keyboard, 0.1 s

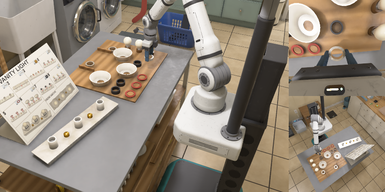R 44 921 1451, 0 100 0, 40 0 92, 52. Base. Camera 1015, 1 64 77, 100 -2 0

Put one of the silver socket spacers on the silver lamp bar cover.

> a13 r6 s18 x10
